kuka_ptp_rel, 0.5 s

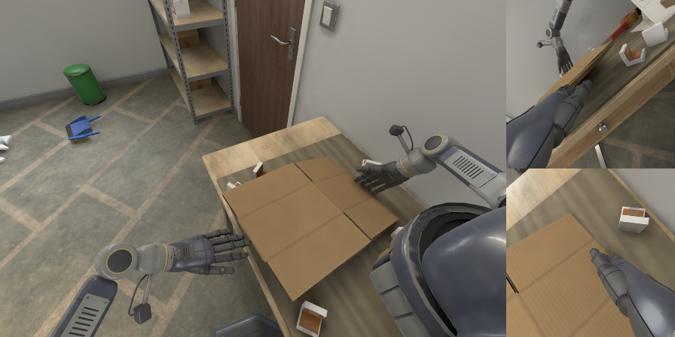R joints 94 76 -104 67 110 -68 31, 372 -482 88, -6 81 -59, 52 -47 -71, 31, tips 55 104 74, 26 140 101, 3 159 94, -19 150 91, -40 123 85. L joints 77 28 -108 105 73 -67 -65, 310 6 60, -1 -29 -96, 4 96 -29, 31, tips 55 -103 75, 26 -140 102, 3 -158 95, -18 -145 97, -40 -123 85. Torso joints 622. Base. Head -20 50. Camera 104 -27 679, 60 -22 -77, -34 -94 0

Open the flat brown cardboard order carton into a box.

R: PTP_REL {A1 -0.04, A2 -0.01, A3 0.01, A4 -0.08, A5 0.01, A6 -0.02, A7 -0.03}
R: GRIP(13.4)
R: SET_middle({middle_x 0.5, middle_y -8.7, middle_z 6.4})
R: SET_ring({ring_x 0.7, ring_y -4.0, ring_z 3.9})
L: PTP_REL {A1 -0.08, A2 -0.02, A3 0.06, A4 -0.03, A5 -0.02, A6 -0.01, A7 0.03}
L: GRIP(31.0)
L: SET_index({index_x 0.0, index_y -4.0, index_z -4.0})
L: SET_middle({middle_x 1.6, middle_y 2.4, middle_z 3.3})
